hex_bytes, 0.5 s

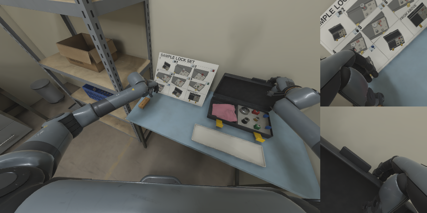R 637 431 466, 21 86 47, 36 -51 78, 48, tips 17 17 124, 27 82 125, 6 81 124, -13 41 66. L -46 544 540, 4 100 7, -57 8 -82, 34, tips 17 -22 123, 26 -72 125, 6 -72 124, -15 -72 121. Base. Camera 644, 0 79 61, 100 0 0

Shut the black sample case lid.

7FB3D56C169C8018056C27EB7138218098558068008768177FF801824800800800800800800A61800800800800800800800800800800800800800800800
